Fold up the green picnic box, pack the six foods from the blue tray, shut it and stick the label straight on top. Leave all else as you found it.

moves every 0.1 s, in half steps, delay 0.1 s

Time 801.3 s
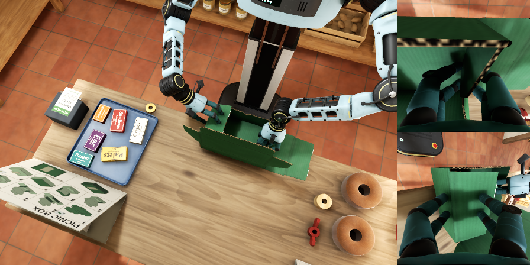C570 R503753358559578479573437474053t519465631i519535631m481535632r481465631e472706446 L556770334492597476594499467000t517505630i519492630m481494630r481507632e622671338

R504544482522500558500t499502499r500502499
R502538482522500560500i500498499
R501530485521500563500t500504499i500493499m500493499r500507499
R501524487521500561500t500499500i500499500m500498499r500499500
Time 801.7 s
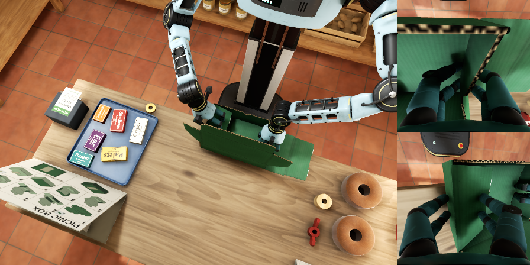C570 R503760356531594490589467468052t518467631i519535631m481536631r481466631e473707437 L556770334493598480594499466000t517505630i519492630m481493630r481506631e621671337

R500516489514500544500m500499500
Ri500502501
hold
hold
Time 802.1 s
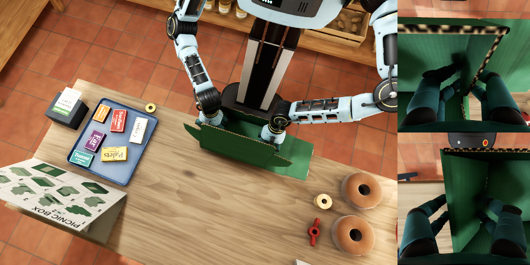C570 R503763354505600498594495467051t518466631i519534631m481534631r481466631e476707427 L556770334493598480594500466000t517505630i519492630m481493630r481506631e621671337

hold
hold
R499504498501500502500t500511500r500511500
R496506500501500504500t500506500i500490499m500490499r500509500
R493508498502500506500r500508499
